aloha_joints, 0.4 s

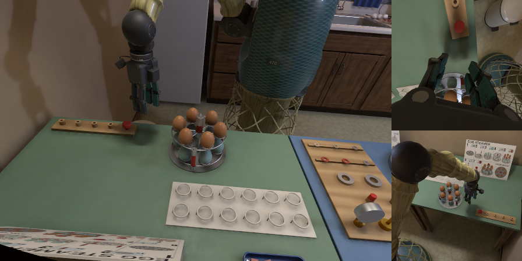R joints 149 10 -4 109 -10 -40 96, 695 -322 144, 0 1 -100, -99 12 0, 48. Torso joints 535. Base. Camera 1211 59 541, -73 -28 -62, -41 91 6
[2.606, 0.181, -0.063, 1.910, -0.183, -0.694, 1.681, 0.43, 0.535, 0.000, 0.000, 0.000]

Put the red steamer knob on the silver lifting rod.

[2.544, 0.321, -0.092, 1.868, -0.345, -0.662, 1.441, 0.43, 0.534, 0.000, 0.000, 0.000]
